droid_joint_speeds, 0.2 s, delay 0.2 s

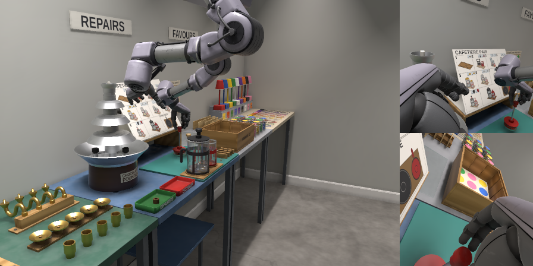R joints 1 -1 63 -37 -80 119, 344 -364 165, -1 0 -100, -29 -96 0, 34, tips 15 22 124, 23 72 125, 5 71 125, -11 40 65, -27 37 59. L joints -45 5 131 68 -55 -30, 200 82 361, -6 -73 -68, -92 31 -25, 96, tips 15 10 124, 26 -103 125, 5 -104 125, -16 -104 121, -39 -101 104. Torso joints 767. Base. Camera -454 1042 513, 43 -88 -23, -90 -44 1

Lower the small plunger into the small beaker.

[-0.50, 0.24, 0.44, 0.28, 1.31, -1.68, 0.65, 0.000, 0.000, 0.000, 0.000, 0.000, 0.000, 0.000, 0.000, 0.000, 0.000, 0.000, 0.000, 0.000, 0.000, 0.000, 0.00, 0.00, 0.00, 0.00, 0.00, 0.00, 0.00, 0.000, 0.000, 0.000, 0.000, 0.000, 0.000, 0.000, 0.000, 0.000, 0.000, 0.000, 0.000, 0.000, 0.000, 0.000, 0.000, 0.000, 0.000, 0.00]
